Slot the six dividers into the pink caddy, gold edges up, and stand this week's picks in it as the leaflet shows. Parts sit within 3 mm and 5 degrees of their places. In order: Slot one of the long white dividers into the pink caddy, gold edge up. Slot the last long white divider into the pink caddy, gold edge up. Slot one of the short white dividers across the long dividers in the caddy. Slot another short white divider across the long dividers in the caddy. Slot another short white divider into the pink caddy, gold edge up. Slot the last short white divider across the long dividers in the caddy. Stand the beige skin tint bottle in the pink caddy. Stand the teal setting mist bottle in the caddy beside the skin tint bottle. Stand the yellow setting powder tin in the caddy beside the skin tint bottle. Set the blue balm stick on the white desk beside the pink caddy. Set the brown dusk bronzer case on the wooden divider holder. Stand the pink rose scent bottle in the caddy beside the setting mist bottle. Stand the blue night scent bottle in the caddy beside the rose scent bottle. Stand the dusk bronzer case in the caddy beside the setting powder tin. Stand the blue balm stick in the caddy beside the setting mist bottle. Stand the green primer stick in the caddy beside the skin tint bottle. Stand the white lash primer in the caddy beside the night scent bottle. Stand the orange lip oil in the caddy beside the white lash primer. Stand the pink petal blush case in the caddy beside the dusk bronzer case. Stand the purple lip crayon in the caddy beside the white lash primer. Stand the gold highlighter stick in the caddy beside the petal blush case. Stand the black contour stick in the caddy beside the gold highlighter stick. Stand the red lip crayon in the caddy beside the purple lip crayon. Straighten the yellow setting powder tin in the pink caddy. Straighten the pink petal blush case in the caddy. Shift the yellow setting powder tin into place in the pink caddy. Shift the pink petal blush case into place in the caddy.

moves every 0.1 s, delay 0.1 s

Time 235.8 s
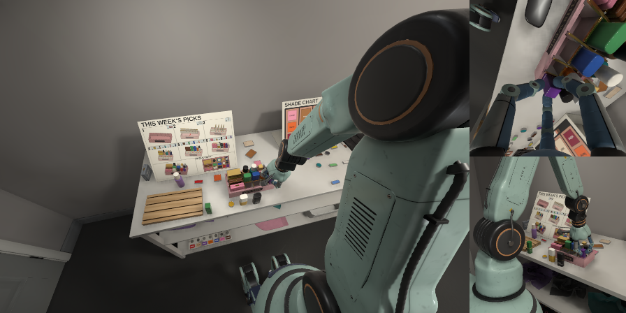C550 R538654348496597522480478595020t500486646i517509648m482509648e541517289

Rt500498500i503501500m498501500
Ri502501500m497502500
Rt500499500i502502500
Ri502502499
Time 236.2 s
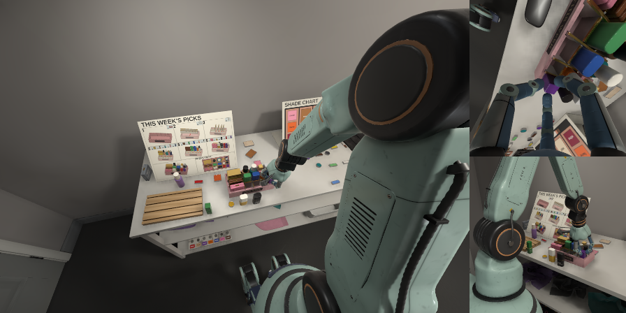C550 R538654347496597522480478595023t500485646i519510648m480511648e541517289

Rm499501499
Ri502502499m499501499
hold
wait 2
R500491500
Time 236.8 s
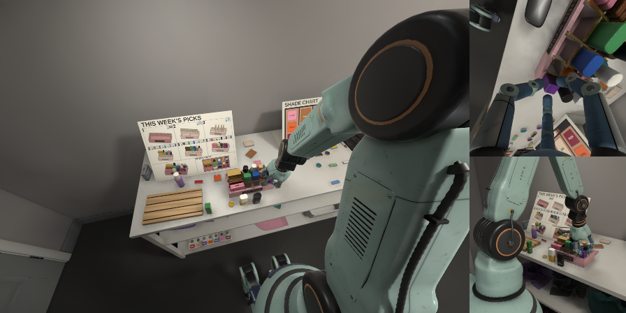C550 R538654347496597522480478595027t500485646i521512647m479512647e541517289

R500483500
R500482500
R500486500
R500492500
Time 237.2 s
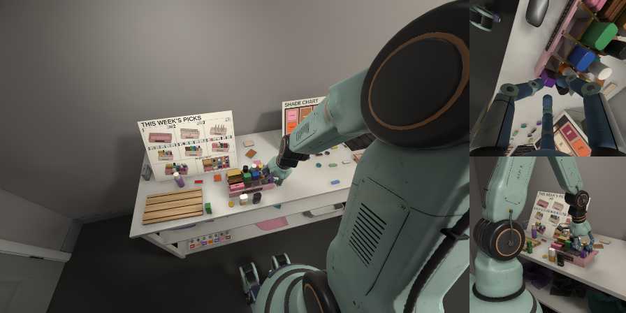C550 R538649347496597522479477595027t500485646i522512647m479512647e542515284

hold
hold
hold
R490494492498499500500t500484500i506503499m494504499
